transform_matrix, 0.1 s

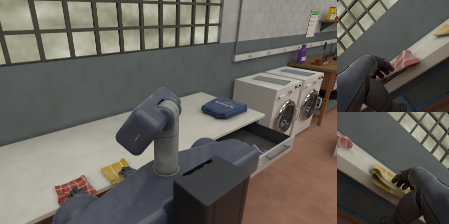R 567 -145 782, 71 -1 -70, 70 -2 71, 76, tips 15 3 124, 21 95 126, 4 93 125, -13 93 121, -28 95 107. L 572 87 782, 71 -1 -70, -70 1 -71, 76, tips 15 -3 125, 21 -94 125, 4 -95 125, -12 -92 121, -28 -93 108. Base. Camera -338 300 1611, 71 -58 -40, -64 -77 0
right matrix: 0.022 0.702 0.712 0.567 1.000 -0.017 -0.014 -0.145 0.003 0.712 -0.702 0.782; gripper: 0.076; thumb: 0.015 0.003 0.124; index: 0.021 0.095 0.126; middle: 0.004 0.093 0.125; ring: -0.013 0.093 0.121; little: -0.028 0.095 0.107
left matrix: -0.019 -0.703 0.711 0.572 -1.000 0.014 -0.013 0.087 0.000 -0.711 -0.703 0.782; gripper: 0.076; thumb: 0.015 -0.003 0.125; index: 0.021 -0.094 0.125; middle: 0.004 -0.095 0.125; ring: -0.012 -0.092 0.121; little: -0.028 -0.093 0.108
base: 0.000 0.000 0.000

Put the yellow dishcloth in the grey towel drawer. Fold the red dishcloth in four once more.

right matrix: 0.022 0.624 0.781 0.562 1.000 -0.010 -0.020 -0.145 -0.005 0.781 -0.624 0.779; gripper: 0.073; thumb: 0.015 0.005 0.124; index: 0.021 0.092 0.125; middle: 0.004 0.088 0.125; ring: -0.013 0.089 0.121; little: -0.028 0.093 0.108
left matrix: -0.019 -0.621 0.783 0.569 -1.000 0.014 -0.013 0.088 -0.003 -0.784 -0.621 0.779; gripper: 0.070; thumb: 0.015 -0.008 0.125; index: 0.021 -0.091 0.125; middle: 0.004 -0.092 0.125; ring: -0.012 -0.089 0.121; little: -0.028 -0.091 0.109
